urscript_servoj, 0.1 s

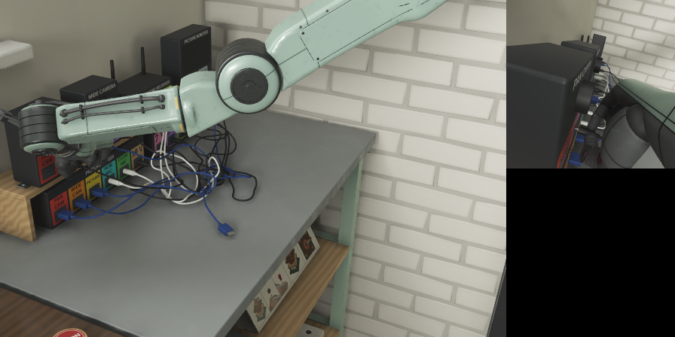R joints -29 50 31 -53 -93 134, 755 154 124, 40 -23 -89, -10 -97 21, 0, tips 21 43 129, 24 66 133, 8 54 76, -14 51 68. Torso joints 724. Base. Camera -47 1004 707, 39 -80 -46, -90 -44 2
servoj([-0.5137, 0.8677, 0.5423, -0.9286, -1.6293, 2.3362])
rq_move(255)
set_thumb([0.021, 0.043, 0.129])
set_index([0.024, 0.066, 0.133])
set_middle([0.008, 0.054, 0.076])
set_ring([-0.014, 0.051, 0.068])
set_torso([0.724])
set_base([0.000, 0.000, 0.0000])

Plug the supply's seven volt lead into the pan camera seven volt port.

servoj([-0.5042, 1.0079, 0.2576, -0.9207, -1.5483, 2.4629])
rq_move(254)
set_thumb([0.027, 0.071, 0.110])
set_index([0.031, 0.038, 0.111])
set_ring([-0.014, 0.051, 0.067])
set_base([0.000, 0.000, 0.0001])
